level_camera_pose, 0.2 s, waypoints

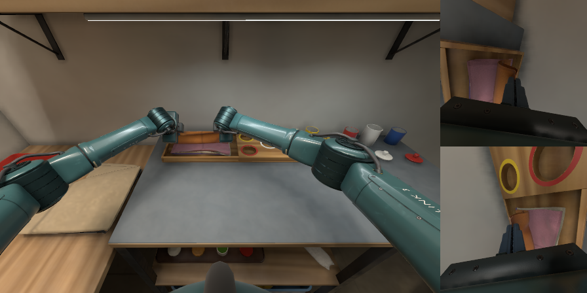R 22 392 602, 1 69 73, 1 73 -69, 2. L -181 395 602, -1 68 73, 0 -73 68, 2. Base. Head 0 38. Camera 480, 0 61 79, 100 0 0
R505598400501569573501573431002 L455599401499568573500427568002 B500500500 E500500

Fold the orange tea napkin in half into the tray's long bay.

R506601397502571571501571429000 L454601398498570571500429570000
